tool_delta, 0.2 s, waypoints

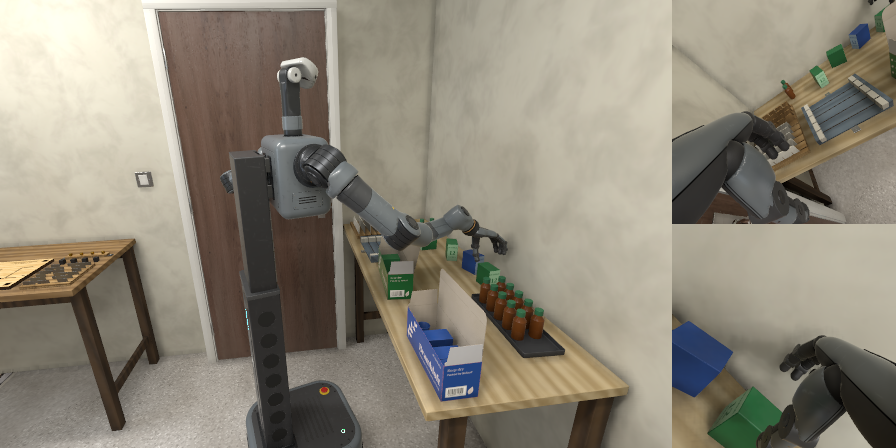R 572 556 1229, 24 97 -6, 94 -22 26, 77, tips 17 0 124, 28 93 124, 6 93 125, -17 94 121. L -86 388 1700, 0 100 0, -96 0 -27, 66, tips 17 -5 124, 27 -87 125, 6 -88 124, -16 -89 121. Base. Camera 1535, -1 32 95, 100 3 0

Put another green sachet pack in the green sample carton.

R501497514499500500501t500500500i500500501m500500500r500500500 L500500500500500500501t500501500i500500500m500500500r500500501 B500500500
